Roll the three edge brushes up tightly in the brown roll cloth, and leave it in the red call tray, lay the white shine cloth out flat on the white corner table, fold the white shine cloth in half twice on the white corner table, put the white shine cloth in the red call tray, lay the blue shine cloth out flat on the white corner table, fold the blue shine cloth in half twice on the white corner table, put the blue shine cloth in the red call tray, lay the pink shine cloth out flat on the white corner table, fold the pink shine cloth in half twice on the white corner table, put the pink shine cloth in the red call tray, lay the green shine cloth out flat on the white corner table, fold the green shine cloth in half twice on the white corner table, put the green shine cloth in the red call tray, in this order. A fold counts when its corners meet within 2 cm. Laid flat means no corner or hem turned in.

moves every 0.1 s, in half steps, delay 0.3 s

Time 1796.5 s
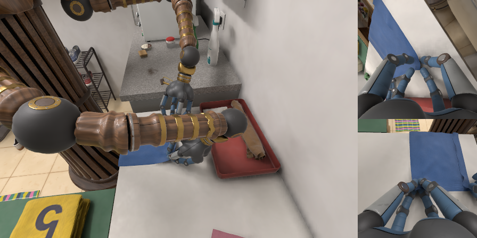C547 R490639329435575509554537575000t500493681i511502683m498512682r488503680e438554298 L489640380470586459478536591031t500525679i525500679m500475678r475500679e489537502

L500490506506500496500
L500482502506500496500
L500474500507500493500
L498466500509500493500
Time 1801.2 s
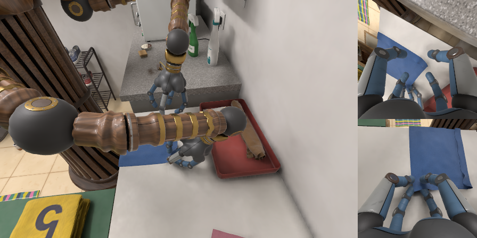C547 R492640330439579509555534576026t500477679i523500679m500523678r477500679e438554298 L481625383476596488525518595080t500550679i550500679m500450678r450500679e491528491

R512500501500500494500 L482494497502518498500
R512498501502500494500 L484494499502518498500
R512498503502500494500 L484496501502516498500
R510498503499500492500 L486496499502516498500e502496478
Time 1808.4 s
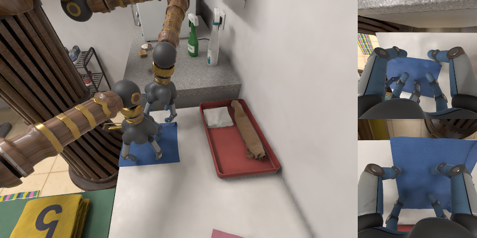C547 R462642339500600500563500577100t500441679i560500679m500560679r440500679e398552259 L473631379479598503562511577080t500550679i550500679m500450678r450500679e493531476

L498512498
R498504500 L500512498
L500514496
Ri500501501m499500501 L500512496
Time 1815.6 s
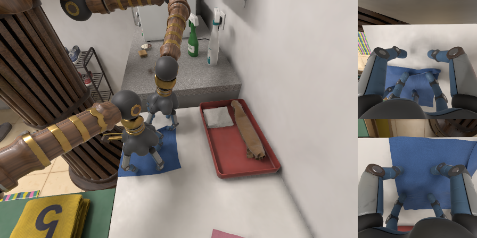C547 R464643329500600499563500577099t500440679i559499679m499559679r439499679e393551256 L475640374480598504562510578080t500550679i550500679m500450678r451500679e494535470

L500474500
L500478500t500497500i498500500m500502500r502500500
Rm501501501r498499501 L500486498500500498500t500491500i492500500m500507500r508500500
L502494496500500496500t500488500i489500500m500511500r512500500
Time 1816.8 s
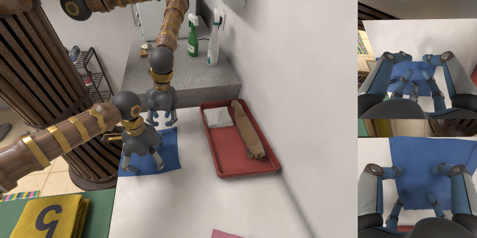C547 R464643329500600500563500577100t500440678i560500679m500560678r439500679e393551256 L477632371489599502563505578044t500531679i532500679m500468679r467500679e493528468

L506498496499500492500t500502501
L504498496500500494500i504500502
Lm500499501
Rr500499501 L500500502
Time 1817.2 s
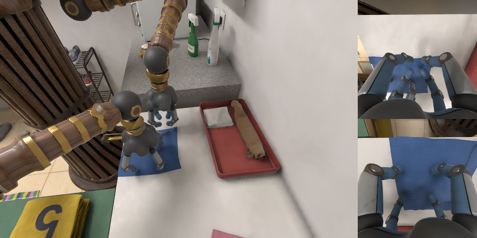C547 R464643329500600500563500577100t500440678i560500679m500560679r439500679e393551256 L480632369498600501563501578035t500527678i527500677m500472677r473500677e493526466

hold
Ri501501500
Rm500502501
Rr500500501 L500500502500494500500e497494492
L502500504502488500500e497492490
Rr500500501 L502498504504484500500
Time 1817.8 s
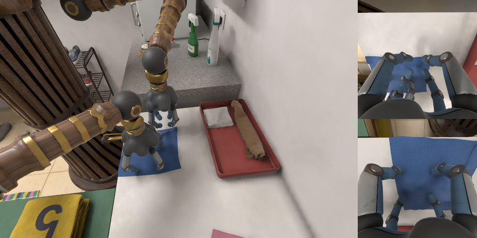C547 R464643329500600500563500577100t500440678i560500679m501560679r440500679e393551256 L480632369500600501563500578040t500530679i530500679m500470679r471500679e493526466

L504498506506480500500
L504500506506476500500
Ri501500501 L504500506506472502500
Rm499502501 L505500508506470502500
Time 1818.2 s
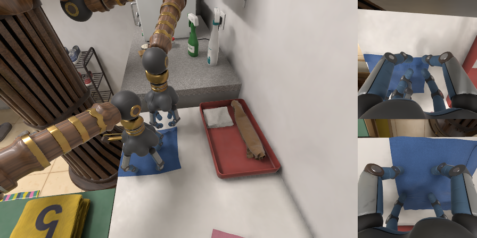C547 R464643329500600500563500577100t500440678i560500679m501560679r440500679e393552256 L481632369500600503555498583040t500530679i530500679m500470679r471500679e492524464

Rr501500501 L507500507506470502500
Rr501500500 L506502506508470501500e499500486
Ri501500500 L506502506508470501500
L506500506508470499500
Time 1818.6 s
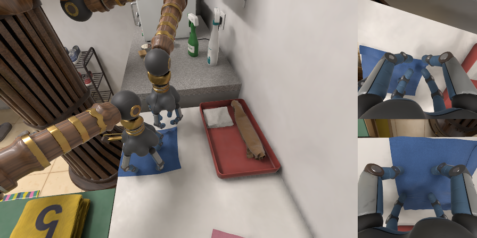C547 R464643329500600500563500577100t500440678i560500679m500560679r440500679e393552256 L482632371498600508536494593040t500530679i530500679m500470679r471500679e492525462

L507500507506470500500
L505502508506474502500
L505502508506476502500e499502490
L504502506504480500500
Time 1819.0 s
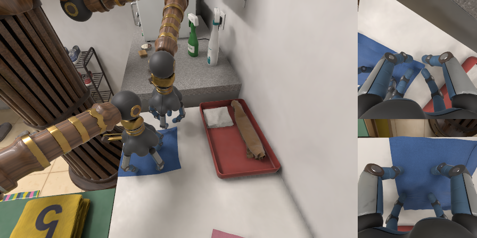C547 R464643329500600500563500577100t500440678i560500679m500560679r440500679e392552256 L484632372495599513513488598040t500530679i530500679m500470679r471500679e492524460

L504502504504484500500
L502502504504488500500
L500502502502492500500
L500506498500496500500
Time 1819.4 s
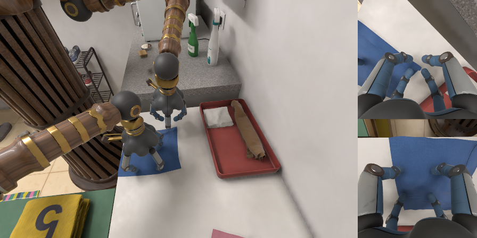C547 R464643329500600500563500577100t500440678i560500679m500560679r440500679e392552256 L485633373492598515496484599040t500530679i530500679m500470679r471500679e492524459

Rm499503500 L497512492
L497516484
Rm498503500r502500500 L496518480
Rr502500501 L497518482
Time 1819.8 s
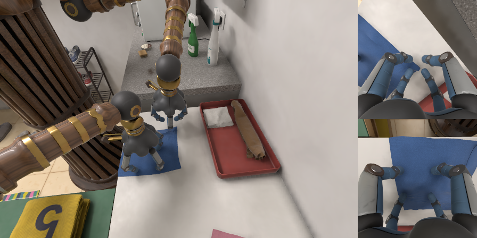C547 R464643329500600500563500577100t500440678i560500679m500560679r440500679e392552256 L485634372491598516491483598040t500530679i530500679m500470679r471500679e492526457

Rm499502501 L497518488
Ri501499501m499501501 L498516496e499508486
L498512500e500504494
Ri500499501 L498508500
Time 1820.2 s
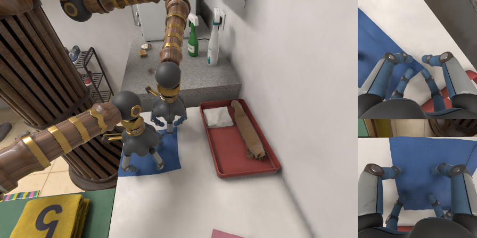C547 R464643329500600500563500577101t500440678i560500679m499561678r440500679e393552256 L485638368491598517491483598040t500530679i530500679m500470679r471500679e492530453

Rm500501501 L498506502
L498502504
L498500506
L498500506
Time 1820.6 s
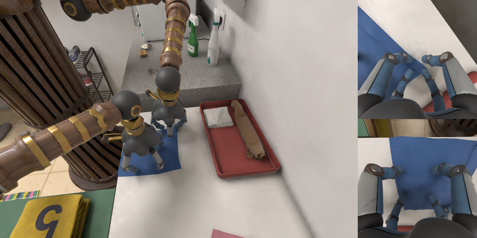C547 R464643329500600500563500577101t500440678i560500679m499560679r440500679e393552256 L484641367491598516491483598040t500530679i530500679m500470679r471500679e492530452

Rr501500500 L499500508
Rm500500501 L499498510
L499498512
Ri501500500 L497500512
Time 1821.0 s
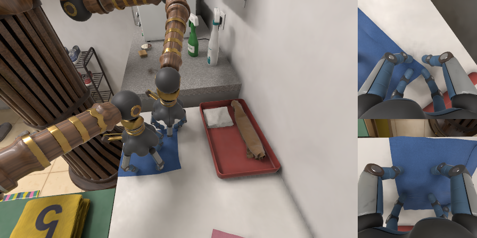C547 R464643329500600500563500577101t500440678i560500679m499560679r440500679e393552256 L484641368491598516491483598040t500530679i530500679m500470679r471500679e492530453

Rm501500500 L497500512
L499498514
L499498514
Rr500501501 L497500512
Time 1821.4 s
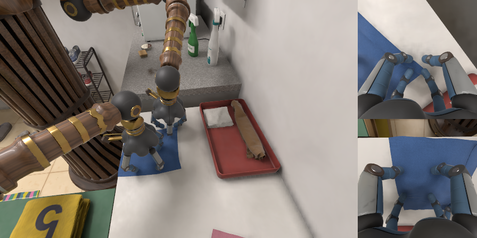C547 R464643329500600500563500577100t500440678i560500679m499560679r441500679e392552256 L484641370491598516491483598040t500530679i530500679m500470679r471500679e492530455

L497500512
L499500512
L499500510
L499500508
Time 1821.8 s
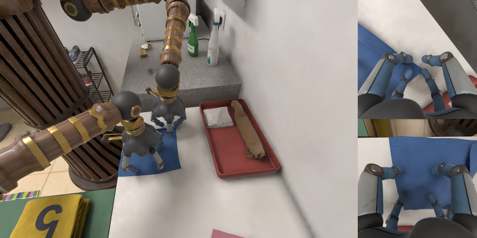C547 R464643329500600500563500577100t500440678i560500679m500560679r441500679e393552256 L484641373491598516491483598040t500530679i530500679m500470679r471500679e492529457

L498498506
Rr499500500
hold
L500500502
